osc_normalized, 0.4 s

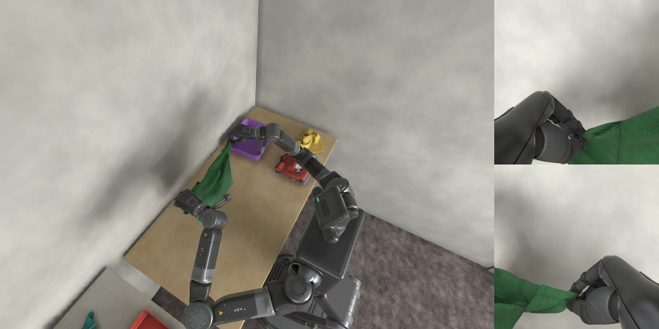R 568 -239 440, 55 16 -82, 79 22 57, 0, tips 15 43 124, 21 56 126, 3 44 124, -13 47 121, -28 49 109. L 562 130 441, 57 -9 -82, -81 14 -57, 0, tips 15 -39 125, 20 -52 126, 6 -50 127, -12 -47 121, -28 -49 109. Base. Camera 76 456 1383, 30 -52 -80, -87 -50 0

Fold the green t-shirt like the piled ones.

[-0.006, 0.006, 0.004, 0.000, 0.000, 0.000, 1.00, 0.000, 0.000, 0.000, 0.000, 0.000, 0.000, 0.000, 0.000, 0.000, 0.000, 0.000, 0.000, 0.000, 0.000, 0.000, -0.007, 0.006, 0.002, 0.000, 0.000, 0.000, 1.00, 0.000, 0.000, 0.000, 0.000, 0.000, 0.000, 0.000, 0.000, 0.000, 0.000, 0.000, 0.000, 0.000, 0.000, 0.000, 0.002, -0.001, 0.000]
